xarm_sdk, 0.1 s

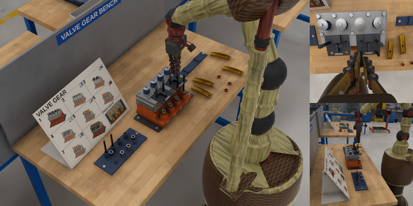R 491 -60 246, -2 -2 -100, 16 -99 1, 6. Base. Camera -424 941 1451, 50 -47 -72, -70 -71 -2
arm.set_servo_cartesian([491.4, -59.9, 246.1, 179.3, 1.1, 9.2])
arm.set_gripper_position(41)
base.move(0.0, 0.0, 0.0)

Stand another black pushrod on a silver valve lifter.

arm.set_servo_cartesian([491.5, -60.1, 243.4, 179.3, 1.1, 9.2])
arm.set_gripper_position(0)
base.move(0.2, -0.2, 0.0)
